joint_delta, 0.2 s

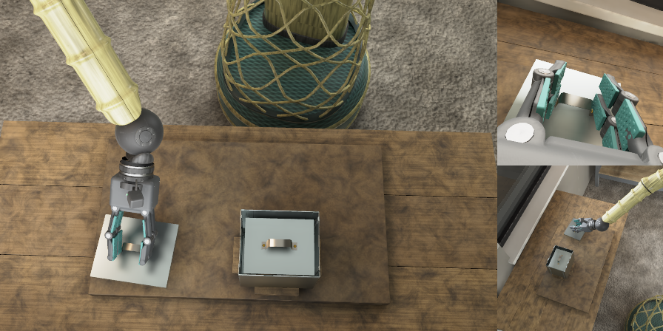R joints 124 21 33 105 28 36 121, 915 -83 100, 81 15 -56, 18 -98 0, 47. Torso joints 521. Camera 1066 220 1162, -34 -13 -93, -33 94 -1

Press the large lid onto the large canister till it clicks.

R544473496509551488487487 T499
